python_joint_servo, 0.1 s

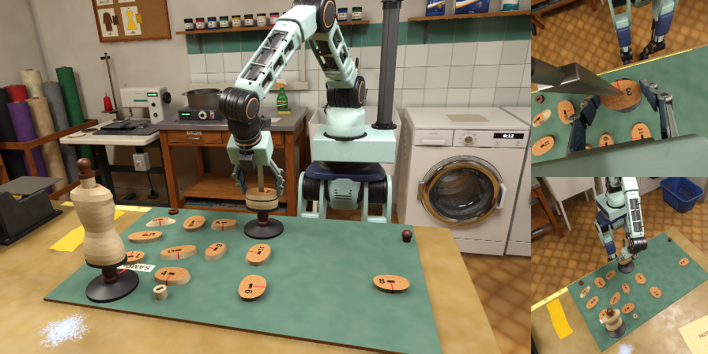R joints 15 44 -8 83 -5 80 160, 436 -201 134, -47 0 -88, 0 100 0, 86. Torso joints 428. Base. Camera 1316 48 517, -90 -24 -36, -24 97 -5
arm.servo_j([0.265, 0.763, -0.140, 1.448, -0.085, 1.395, 2.792])
arm.gripper.move(0.086)
torso.move(0.428)
base.move(0.000, 0.000, 0.000)

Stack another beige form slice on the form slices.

arm.servo_j([0.264, 0.771, -0.141, 1.449, -0.083, 1.386, 2.793])
arm.gripper.move(0.105)
